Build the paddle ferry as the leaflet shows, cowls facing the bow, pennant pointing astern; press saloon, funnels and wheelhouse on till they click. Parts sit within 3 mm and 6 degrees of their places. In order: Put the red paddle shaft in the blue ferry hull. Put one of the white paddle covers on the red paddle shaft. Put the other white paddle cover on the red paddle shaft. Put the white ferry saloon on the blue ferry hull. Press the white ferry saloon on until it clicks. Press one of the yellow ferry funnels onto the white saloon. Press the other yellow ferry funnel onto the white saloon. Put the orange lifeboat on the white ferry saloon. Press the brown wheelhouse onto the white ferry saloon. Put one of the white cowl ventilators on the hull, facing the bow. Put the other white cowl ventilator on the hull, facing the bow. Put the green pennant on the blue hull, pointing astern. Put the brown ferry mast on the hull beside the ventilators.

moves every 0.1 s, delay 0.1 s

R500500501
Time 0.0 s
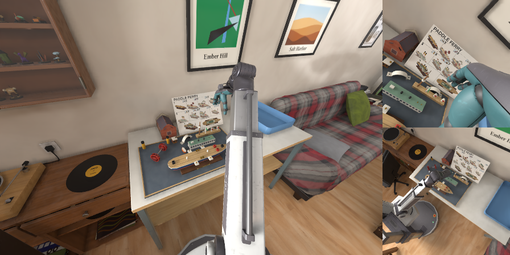C535 R536578408500600501468499595093t515490622i521603619m504605623r487605619l472601598e546544364

Rm500499500
Ri498500500m500485501r500493502l500498501
Ri496500500m500461494r500464501l501481507
Ri495500500m501442477r501442485l504457503
Rm502449466r503439464l509440482
Rm502470470r504461462l509451468
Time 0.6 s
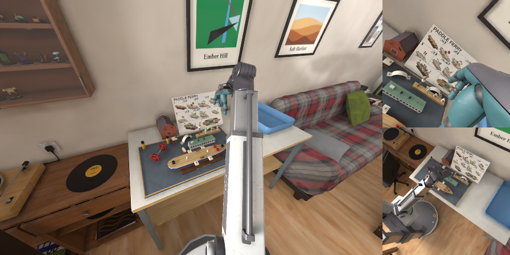C535 R536578408500600501468499595071t515490622i517603619m505548604r488548607l475559602e546544364

Rr503484472l507474470
Rm501497493r501497489l503492483
Rr500499495l502498496
R500499501r500499497l501500498
R500494501r500499497e499494501
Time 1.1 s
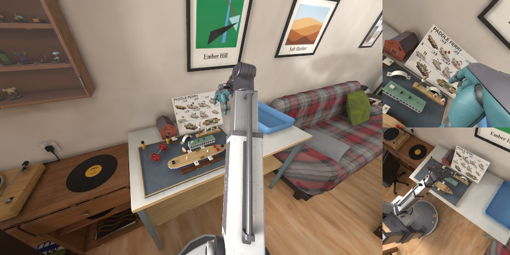C535 R536577408500600501467499595065t515490622i516603619m506537587r491532580l482532572e546544364

R500487501e500487500
R500481501e500481500
R500476501e500476501
R500474501e500474501
R499476501e500476500
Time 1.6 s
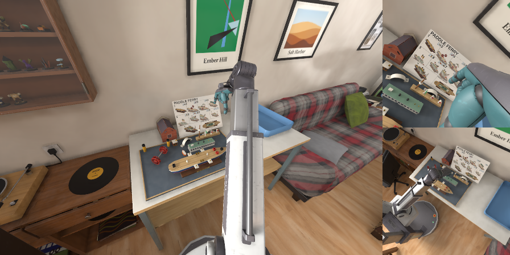C535 R535569408500600501466499594065t515490622i516603619m506537587r491532579l482533571e546536365

R499478501e500478500
R500479501e500479500
R500481501e500481500
R500484501e500483500
R500482501e500481500
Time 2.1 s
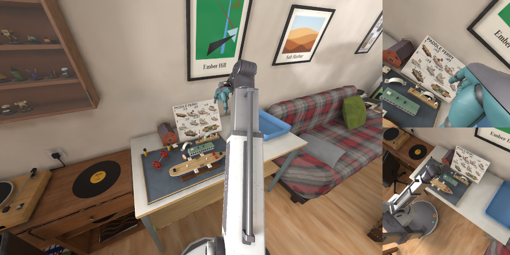C536 R541578407500600501467499594065t515490622i516603619m506537587r491532579l482533571e551544363

R500479502e500479501
R500479501e500478500
R500478501e500478500
R500478501e500477500
R500481501e500480500
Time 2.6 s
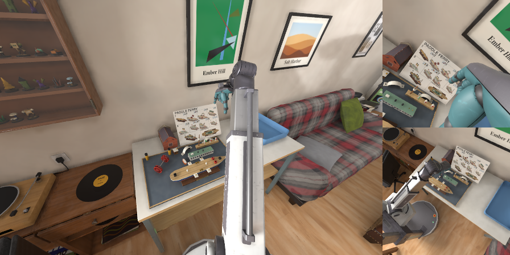C536 R534577408500600501468499595065t515490622i516603619m506537587r491532579l482533571e543545364

R500487501e500486499
R500493501e499493501
hold
hold
hold
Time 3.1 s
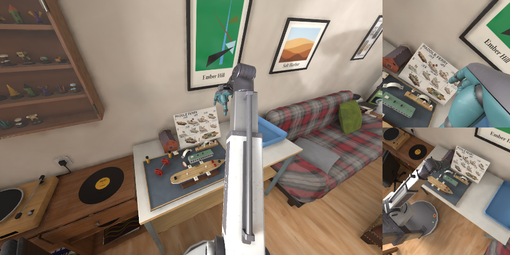C536 R537581406500600501465499594065t515490622i516603619m506537587r491532579l482533571e547547362

hold
hold
B495499500
B485495500
B471491500
B459488500
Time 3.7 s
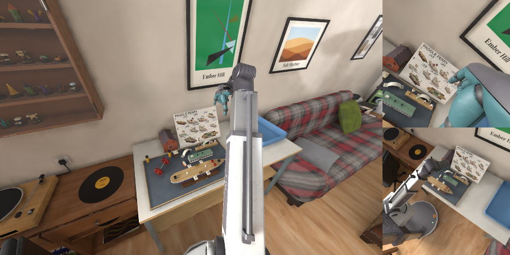C536 R538581403500600500465500594065t515490622i516603619m506537587r491532579l482533571e551547357

B450485500
R501499499 B444483500
B441482500
B442482500
B447484500
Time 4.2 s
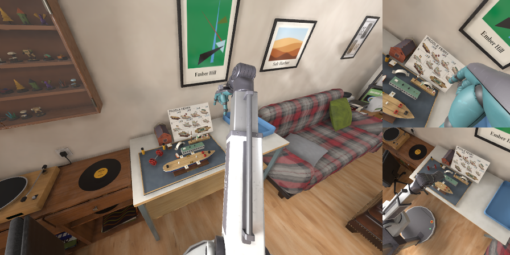C536 R543581400500600501467499595065t515490622i516603619m506537587r491532579l482533571e554548353

B455487500
B466490500
B479493500
R498501503
hold
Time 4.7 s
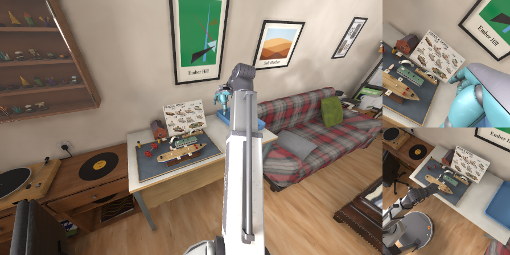C536 R533580404500600501467499594065t515490622i516603619m506537587r491532579l482533571e543546361

hold
hold
hold
hold
hold
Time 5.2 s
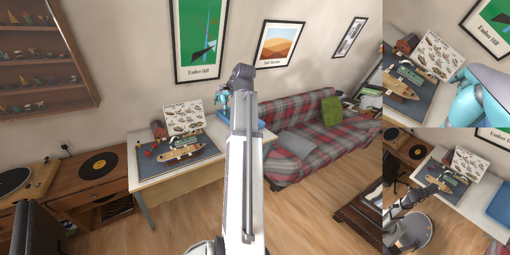C536 R533580404500600501467499594065t515490622i516603619m506537587r491532579l482533571e543546360

R493506502498503501500t500501500
R485513502496507502500t500502500i499499500
R476520502494511503500t500504501i500496501l501500500
R470525503492514504500t500516502i500486503m500499497r500499496l501499498
R466528502492516505500t500502500i500499501m500499500r500500499l501500500
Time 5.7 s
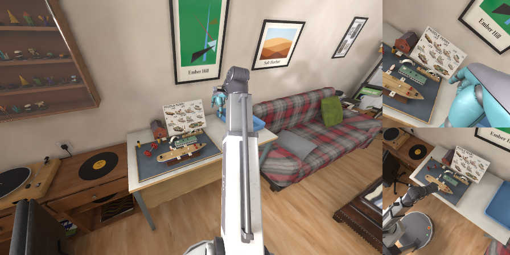C536 R525586404496600494479505598061t515493622i516600619m507537587r491532579l482532571e534552362

R465529501493517504500t500503500i500499500r500500499
R465530500493517503500t501521499i501482502m500499498r500499497l501500499
R464530500494517503500t500499499i500501500m500501501r500499500l500500501
R463530499495517502500t500497499i500504500
R462531498496518502500i499509499r500500501
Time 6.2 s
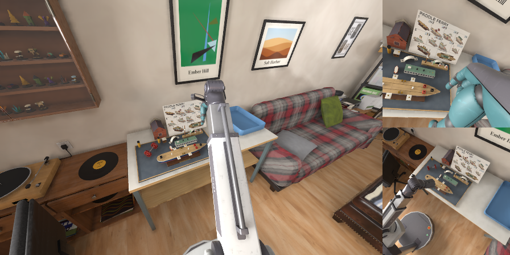C536 R506602403486598484509517598042t515506623i516590622m507536586r491531577l482532569e515564363

R462531497497518501500
R462531496498518500500t500500499i500499500
R461532494499518500500t500504500i500496501
R461532493501519500500t500507500i500494501m500499499r500500499
R460531492503519500500t501525499i501476502m500498496r500499497l501500498
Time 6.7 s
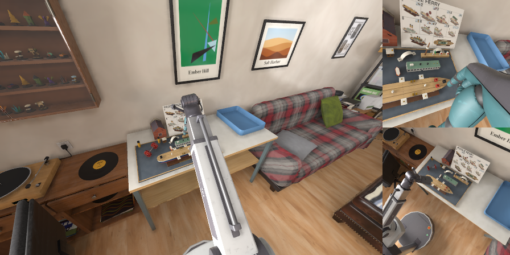C536 R485619401480597487541521589049t515502622i515594621m506537587r491531578l482532570e492578360

R460531492504518500500t500501500i500502500m499500500r500501500l500501501
R460531490505517500500t500498500i500504500m500501501
R461531489507517500500t499494500i499507499m500501502r500500501
R464528489508515500500i499496501
R467525489508514501500t500504500i500496501l501500500
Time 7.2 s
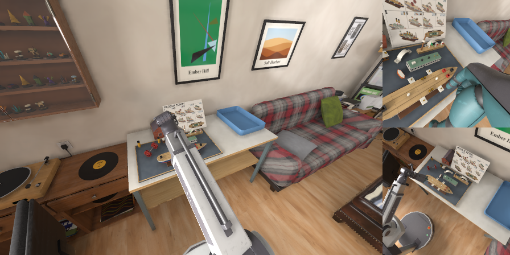C536 R464635396478598504568513572039t515509622i515589622m506536586r491532579l481532571e469594351

R470523490509512501500i500497501
R471522490509511501500t500503500i500496500
R470522488510510502500t500501499i500495500
R470522487511510503500t500501500i500495500
R476518490510508503500t500501500
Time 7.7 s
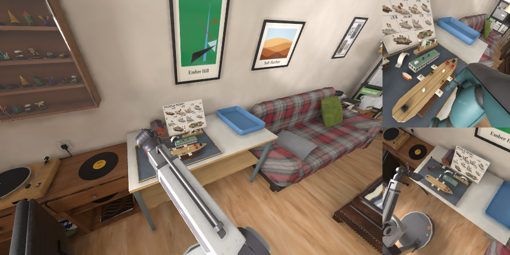C536 R447648390479594525582503557031t515512622i515581623m506536587r492531578l482532570e452608340

R484512494507505502500t500502500
R492506497t500505499i500493500r500500499
Rt501513498i501485499m500498496r500499496l501499497
Rt500499500i500501500m500500501r500500499l500500501
R501500502500501500500t500497501m500500501l500500501
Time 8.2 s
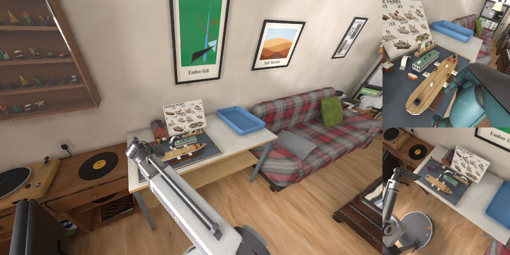C536 R441652388479591535585500552017t516521621i516570623m506535585r492531577l482532569e448612336

Rm500501502l500501502
hold
hold
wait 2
R502499502
hold
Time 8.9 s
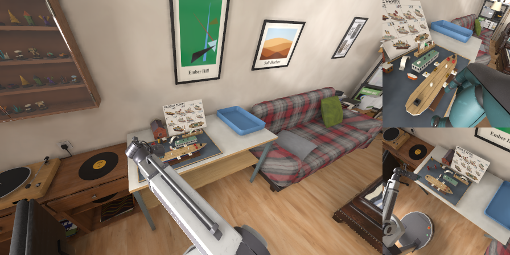C536 R441652388480591535586500551028t515515622i515579623m506536587r492531578l482532570e448612337

hold
hold
R497506508501496501500t500501500i500499500
R493511515502492502500t500503500i500498500
R488514523503488503500t500506499i500495500l501500500
R485513527504486504500t501515497i501486499m500499497r500499497l501499498
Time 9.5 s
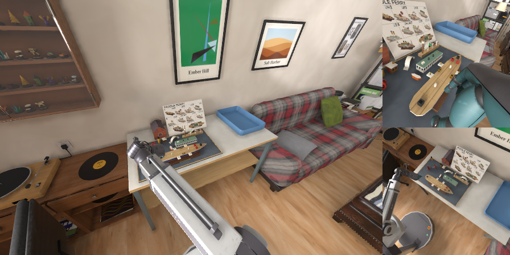C536 R439655392475590535582500558025t515517622i516578623m506536587r492531578l482532570e449615340

R486505526505486504500t500501500i500498500m499500500r499500500l501500500
R488495523504486504500t500502500i500495500m499500500r499500500
R489491521504486505500t500511497i501486497m500499498r500500497l501500498
R490494521504486505500t499500500i499500500m501500501r500501500l500501501
R489506522504485505500t500502500i500498500m501500500r500500499l501500500
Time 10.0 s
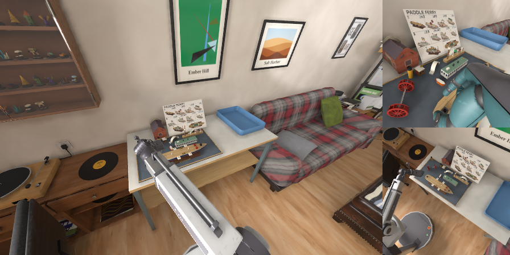C536 R431655404460585533564500576005t516529620i516563622m506535585r491531576l482532569e453617347

R488518524504484506500t500495502i499508501m500501502r500500502l500501502
R488528525503484506500t500501500i500501500r500500501
R488534525503486506500t500508499i500495499m500499498r500499497l501500499
R488536523502489505500t500501500i500503500m500500501r500500499l501500501
R489534521502490504500t501507498i501495499m500499498r500500498l501500499
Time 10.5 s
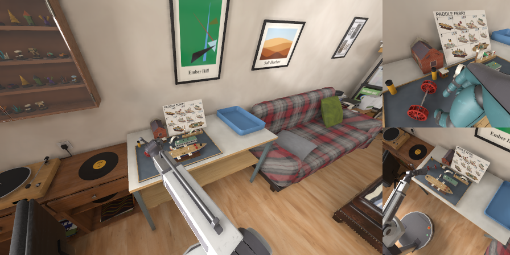C536 R423667416445579525542500591006t515530621i516565622m506536586r491531577l482532569e457631359

R492526517501492503500t500496501i500505501m500501501r500500501l500500502
R495518512501495502500t500499501
R498510506t501508498i501494499m500500499r500499498l501500499
Rt500497501i499500500m500500501r500501500l501501501
Rr500501500
